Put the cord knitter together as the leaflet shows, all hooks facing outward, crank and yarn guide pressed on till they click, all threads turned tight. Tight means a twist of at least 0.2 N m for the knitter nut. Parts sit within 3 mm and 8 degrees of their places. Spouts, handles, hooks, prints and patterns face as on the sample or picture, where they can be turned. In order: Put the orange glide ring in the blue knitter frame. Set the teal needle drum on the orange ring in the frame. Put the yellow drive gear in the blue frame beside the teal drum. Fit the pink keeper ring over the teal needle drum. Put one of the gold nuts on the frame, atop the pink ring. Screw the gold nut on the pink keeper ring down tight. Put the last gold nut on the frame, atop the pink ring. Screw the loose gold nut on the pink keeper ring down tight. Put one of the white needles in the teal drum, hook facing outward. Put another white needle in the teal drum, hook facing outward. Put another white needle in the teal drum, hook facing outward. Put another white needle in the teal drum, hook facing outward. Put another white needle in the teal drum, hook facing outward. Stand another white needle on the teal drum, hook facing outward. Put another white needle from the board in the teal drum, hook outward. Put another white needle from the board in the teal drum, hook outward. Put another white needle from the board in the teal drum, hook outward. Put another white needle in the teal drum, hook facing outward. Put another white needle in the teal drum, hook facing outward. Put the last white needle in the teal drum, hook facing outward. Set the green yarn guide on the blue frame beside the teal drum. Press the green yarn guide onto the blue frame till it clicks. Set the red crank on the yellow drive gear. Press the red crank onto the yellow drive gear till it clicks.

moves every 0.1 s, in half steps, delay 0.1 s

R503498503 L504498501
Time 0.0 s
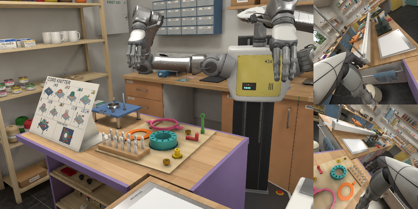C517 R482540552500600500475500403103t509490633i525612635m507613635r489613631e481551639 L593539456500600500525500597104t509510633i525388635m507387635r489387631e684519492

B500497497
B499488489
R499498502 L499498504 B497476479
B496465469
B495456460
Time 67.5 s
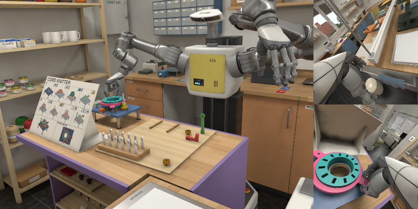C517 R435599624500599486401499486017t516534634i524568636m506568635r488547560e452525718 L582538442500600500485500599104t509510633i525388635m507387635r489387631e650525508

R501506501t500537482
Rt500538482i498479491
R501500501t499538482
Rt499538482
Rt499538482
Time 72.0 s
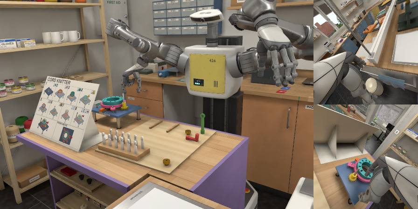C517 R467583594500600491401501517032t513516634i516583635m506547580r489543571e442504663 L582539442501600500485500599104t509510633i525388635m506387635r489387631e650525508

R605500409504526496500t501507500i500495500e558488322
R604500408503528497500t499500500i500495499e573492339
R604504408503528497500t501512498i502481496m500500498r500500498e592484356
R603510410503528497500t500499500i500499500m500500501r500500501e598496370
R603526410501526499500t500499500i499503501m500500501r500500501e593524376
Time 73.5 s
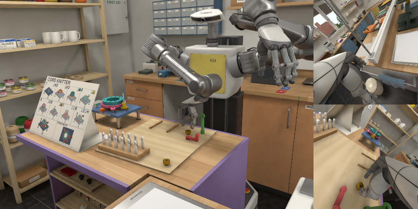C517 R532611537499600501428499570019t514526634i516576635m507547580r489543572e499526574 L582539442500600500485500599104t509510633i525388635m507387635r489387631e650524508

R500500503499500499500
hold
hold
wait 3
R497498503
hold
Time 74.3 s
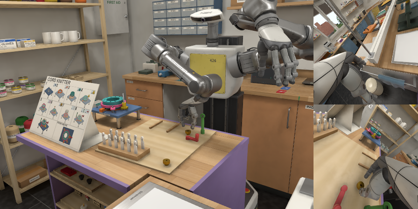C517 R532611537500600500428500570019t514526634i516576635m507547580r489543572e499526574 L582539442500600500485500599104t509510633i525388635m507387635r489387631e650524508

hold
hold
R499504504
R499510504
R500520503
R500526503
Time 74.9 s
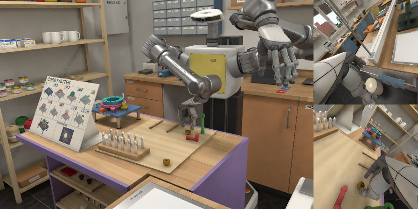C517 R532613537500600500428500570019t514526634i516576635m507547580r489543572e499527574 L582539442500600500485500599104t509510633i525388635m507387635r489387631e650524508

R500522503
R497514503
R497506503
hold
hold
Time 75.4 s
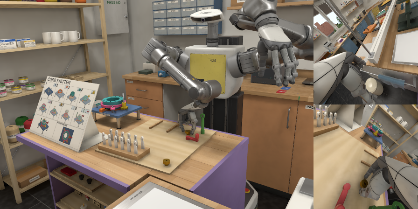C517 R532618537500600500428500570019t514526634i516576635m507547580r489543572e499530573 L582539442500600500485500599104t509510633i525388635m507387635r489387631e650524508

Rt501503500i500496500
Rt501505500i500495500
Ri500495500
Rt500501500i500495500
Rt500498500i500495500
Ri500494500
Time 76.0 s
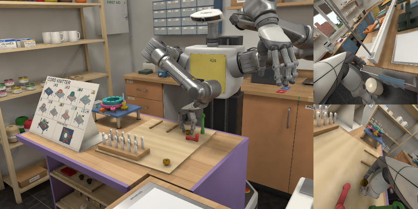C517 R532618537500600500428500570013t515529634i517570636m507547580r489543572e499530573 L582539442500600500485500599104t509510633i525388635m506387635r489387631e650524508

Rt500503500i500497499
Rt501509498i501493497m500500498r500500498
R500500503t501515497i501490496m500500496r500500497
Rt501513497i502489497r500500497
Rt501513497i502489497m500500497r500500497
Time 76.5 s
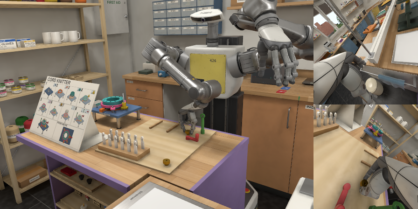C517 R532618537500600500428500570011t515529634i517566635m507547578r489543570e499530573 L582539442500600500485500599104t509510633i525388635m507387635r489387631e650524508

Rt501512497m500500497r500500497
Rt501512497i502488496m500500497r500500497
Rt501512497m500500497r500500497
Rt500508498i500492498m500500497r500501497
R500490503t500505499i500495499m500500497r500501497
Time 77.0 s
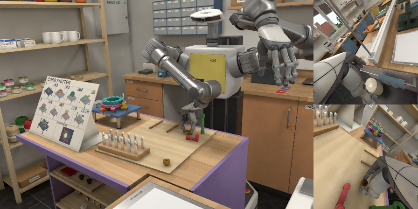C517 R532618537500600500428500570010t515530634i518566635m507547573r489544565e499530573 L582539442500600500485500599104t509510633i525388635m506387635r489387631e650524508

R500474503t500505499m500501497r500501498
R499450504t500505499i501494498r500501499
R497420506500502500500t500506499m500501500
R488400513500506500500t501507499i501493498r500501500e491432524
R471394528500514500500t501509498i501492498m500500499r500501499e485412537
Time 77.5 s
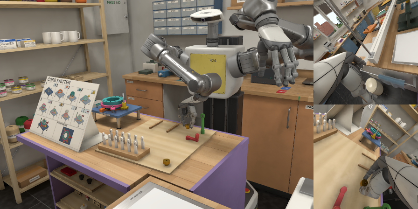C517 R532608537500600500429500570012t515529634i517567635m507548570r489545562e498524575 L582539442500600500485500599104t509510633i525388635m507387635r489387631e650524508

R451404547500524500500t501511497i501490497e459422547
R429428565500534500500t501512497i502489497m500500498e429448557
R410458580501542499500t501513497i502487496e408468565
R399482589503548500500t501513497r500500499
R396494595503550500500t501514496i502486495
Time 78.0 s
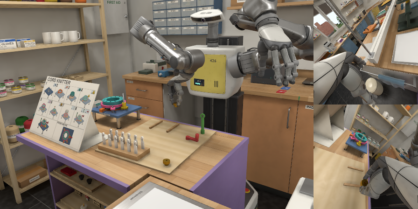C517 R517586550500600499448501585010t515531634i517567635m507548568r489546561e483505590 L582539442500600500485500599104t509510633i525388635m507387635r489387631e649525508

R396500598503550500500t501514496
R394500598503552500500t501514496
R395500596503552500500t501514496i501486496e414502608
R395500596503552500500t501514496e424502615
R395500596501552501500t501514497e431508622
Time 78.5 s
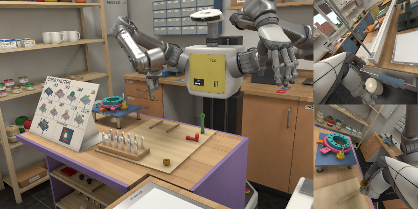C517 R489586575500600499492501600010t515531634i517566635m507548568r489546560e456504617 L582539442500600500485500599104t509510633i525388635m507387635r489387631e650525508

R393502598501552501500t501514496e441514625
R393502598503550500500t501514496e450522628
R395500596503550500500t501514496e457532626
R395500596501550501500t501514496e470532624
R399502595501550501500t501514496e482528614
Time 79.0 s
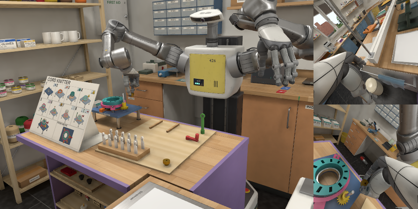C517 R461585600500600499538500593010t515531634i517567636m507548568r489546560e441508652 L582539442500600500485500599104t509510633i525388635m507387635r489387631e650525508

R403502590501548501500t501514496e491526601
R417506578503540503500t501514496e497522577
R436514561503530503500t501514496
R459520538501520501500t501514496
R480522519501510501500t500514496
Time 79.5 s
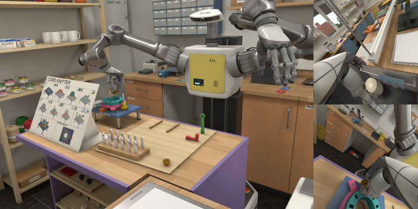C517 R438587621500600500570500571010t515531634i517567636m507548568r489546560e438514678 L582538442500600500485500599104t509510633i525388635m507387635r489387631e650525508

R493516507501504501500t500511497i502487496
R500508503t500507499i502492498
R503502503t499506499i501493498m500500501r500500501
R503500503t500506499
Rt500507498m500500502r500500502
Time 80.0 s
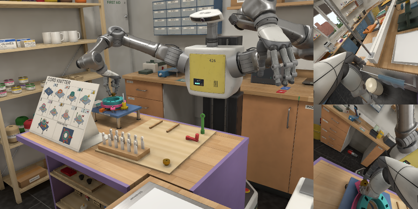C517 R435591623500600501574500568011t515530634i517567636m507548568r489546560e438516680 L582539442500600500485500599104t509510633i525388635m506387635r489387631e650525508

Rt500507498
Rt500507498
Rt500507498
Rt500507498
R503498500t500507499
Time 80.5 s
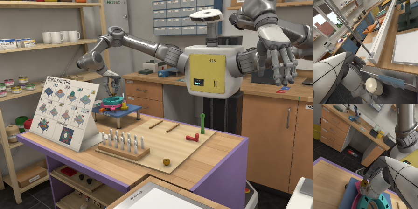C517 R435591623500600501574500568011t515530634i517567636m507548570r489546562e438516680 L582539442500600500485500599104t509510633i525388635m507387635r489387631e650525508

Rt499507499
Rt499507499
Rt500507498r500499500
Rt500507498
R503498503t499507498m500500501
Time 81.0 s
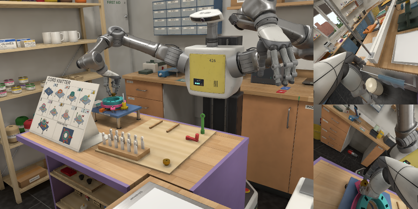C517 R435591623500600501574500568011t515530634i517567636m507548570r489546562e438516680 L582539442500600500485500599104t509510633i525388635m506387635r489387631e650525508

R503498506t499507498
R503502508499500499500t499507498
R503508506t499507498
R503514503t499507499
R501516501t499507499
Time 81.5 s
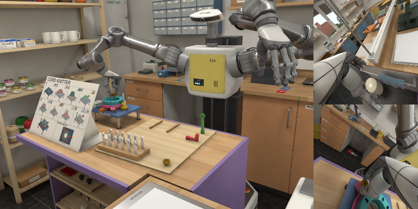C517 R435592624501600500574500568011t515530634i517567636m507548570r489545562e438516681 L582538442500600500485500599104t509510633i525388635m507387635r489387631e650525508

R501512501t499507499
R501506501t499507498i501494498
R503500503t499509498i501494498
Rt499510498i501492498m500500499r500501500
Rt500512497i501491498m500500498r500501499
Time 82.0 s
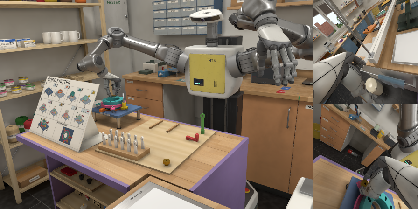C517 R435595624501600500574500568011t515529634i517566635m507548570r489545562e438517680 L582538442500600500485500599104t509510633i525388635m507387635r489387631e650525508

R503500500500504500500t500514496i502489497
R503500500500518500500t500516496i502488496m500501499r500500499
R504500501500538500500t500516496i502487496m500501499r500500499
R504500501500560500500t500516496
R506500500500578500500t500516496
